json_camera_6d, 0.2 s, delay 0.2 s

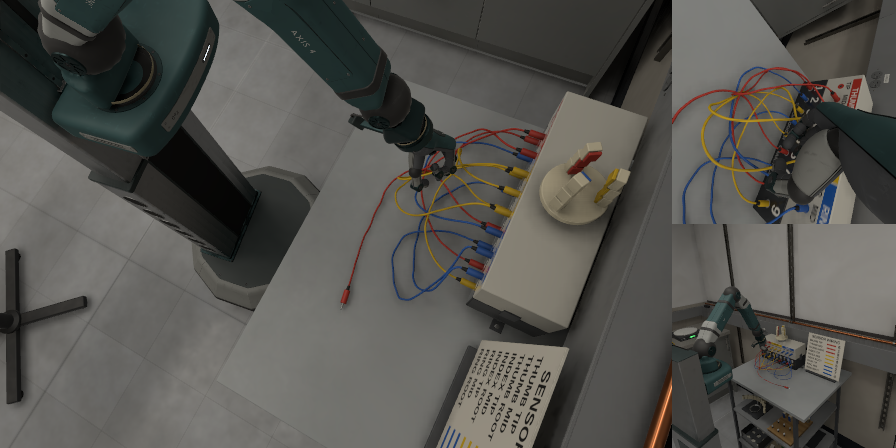R 176 -70 832, 11 78 62, 81 -43 40, 9, tips 18 30 106, 17 65 108, 7 43 74. Base. Camera 945, -13 -31 -94
{"arm": {"position": [0.176, -0.070, 0.832], "rotation": [-0.575, -0.454, 0.681, 0.810, -0.432, 0.396], "gripper": 0.009, "thumb": [0.018, 0.030, 0.106], "index": [0.017, 0.065, 0.108], "middle": [0.007, 0.043, 0.074]}, "base": [0.000, 0.000, 0.000]}

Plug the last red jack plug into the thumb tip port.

{"arm": {"position": [0.116, -0.001, 0.833], "rotation": [-0.319, -0.607, 0.728, 0.945, -0.259, 0.198], "gripper": 0.010, "thumb": [0.018, 0.030, 0.106], "index": [0.018, 0.064, 0.108], "middle": [0.007, 0.043, 0.074]}, "base": [0.000, 0.000, 0.000]}
